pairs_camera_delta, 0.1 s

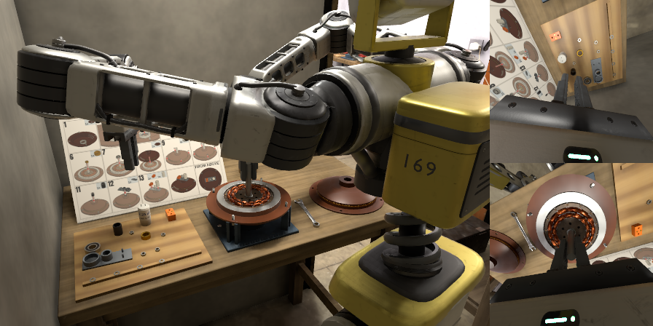R 9 29 890, 1 91 42, -97 12 -23, 15. L -258 -1 825, 1 91 42, -14 42 -90, 14. Base. Camera 542, -1 -91 -42

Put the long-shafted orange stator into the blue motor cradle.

R: position x=+0 y=-2 z=-1 rotation rx=+0.0 ry=+0.0 rz=+0.1 grip=-7 | L: position x=+0 y=+0 z=+0 | base forward=+0 left=+0 turn_left=+0.0
